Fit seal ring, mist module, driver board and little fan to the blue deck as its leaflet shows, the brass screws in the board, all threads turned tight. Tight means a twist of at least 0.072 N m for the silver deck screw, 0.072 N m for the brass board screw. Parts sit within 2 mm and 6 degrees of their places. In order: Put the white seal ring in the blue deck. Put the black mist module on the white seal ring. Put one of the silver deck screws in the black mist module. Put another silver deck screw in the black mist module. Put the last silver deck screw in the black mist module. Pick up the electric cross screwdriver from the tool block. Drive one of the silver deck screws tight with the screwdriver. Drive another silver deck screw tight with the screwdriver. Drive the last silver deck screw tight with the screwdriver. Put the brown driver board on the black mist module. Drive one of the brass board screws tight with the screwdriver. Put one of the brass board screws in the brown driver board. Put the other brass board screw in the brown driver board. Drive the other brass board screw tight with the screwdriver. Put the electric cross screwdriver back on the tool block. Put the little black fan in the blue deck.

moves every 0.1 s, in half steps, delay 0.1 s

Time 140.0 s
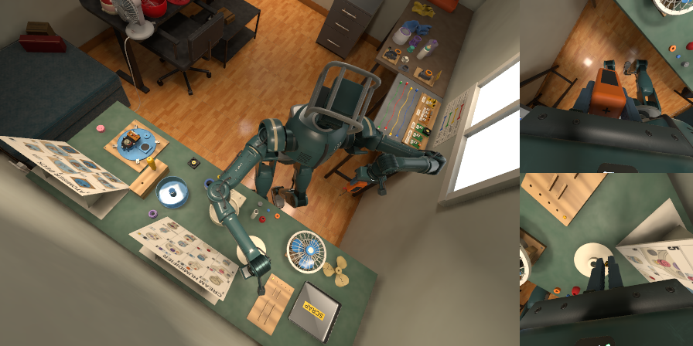C565 R540785257499600500410499456008e500735322 L652743342501600499401501510042e722709358

R497500500
hold
hold
R499500502
hold
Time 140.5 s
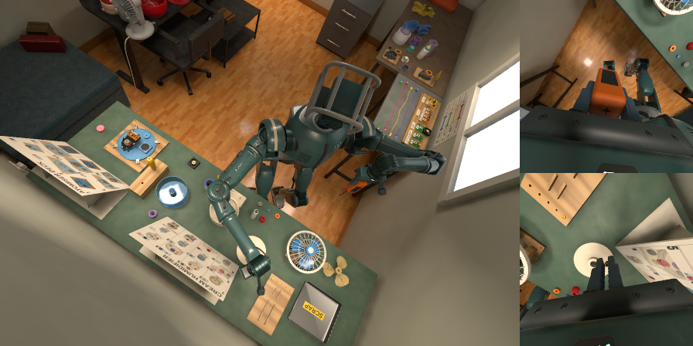C565 R539785257499600500410499456008e500735322 L652743342501600499401501510042e722709358

B499499499
B494496492
B484491480
B471484465
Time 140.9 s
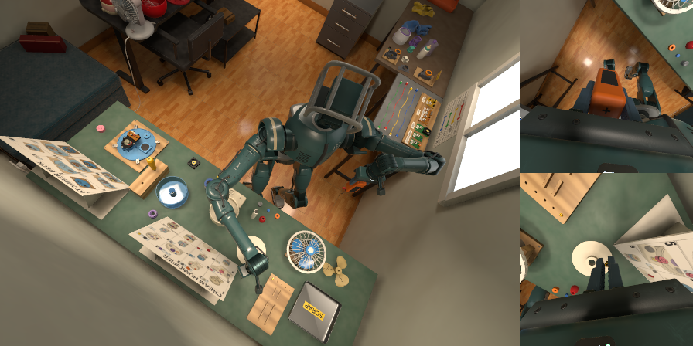C565 R536785260499600501409499457008e499735324 L650743342501600499401501511042e721709358

B460479451
B452475441
B447472434
B444470431
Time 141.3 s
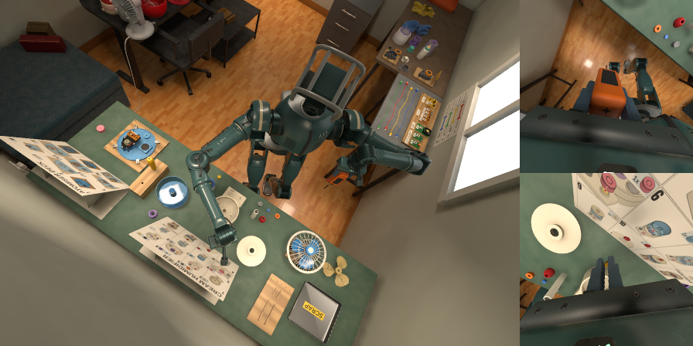C565 R503785288499600501404499472008e479735352 L629743352501600499403501526042e704709357

B444471431
B446473434
B452475441
B461479451
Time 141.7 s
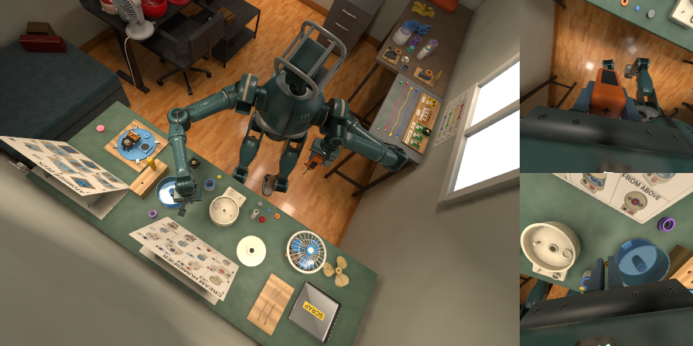C565 R467785332500600500400500491008e456735401 L603743370501600499411501545042e677709360

B472485464
B483491477
hold
hold
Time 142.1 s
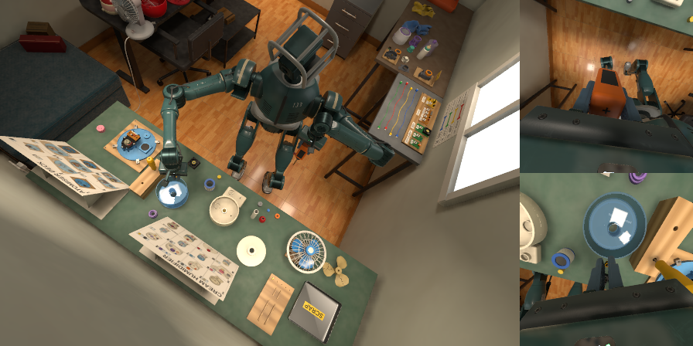C565 R454784356500600500400500501008e448735430 L592743381501600498415502553042e663709363

hold
R500500500
hold
hold
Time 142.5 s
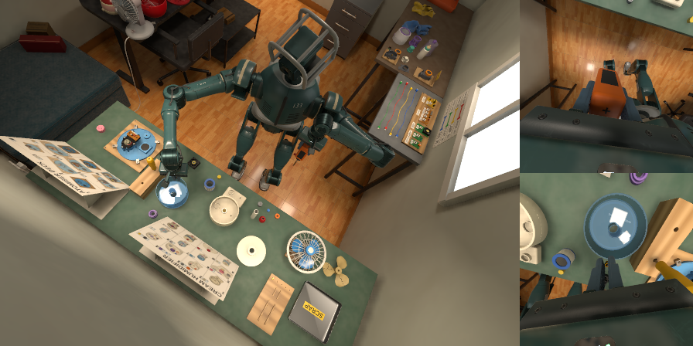C565 R454785354499600501400499501008e448735429 L593743380501600498415501553042e663709363

hold
R494494526500496500500
R487490554500492500500
R476488578500488500500
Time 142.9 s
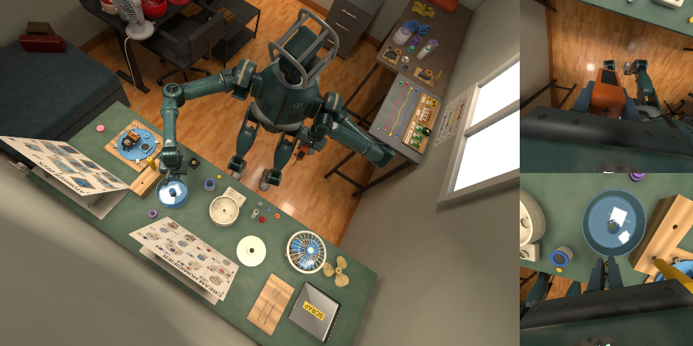C565 R453784358499600501400499499008e447735431 L593743380501600499415501553042e663709363

R467488592500484500500
R455490595500478500500
R446494590501474498500
R437500585501472498500
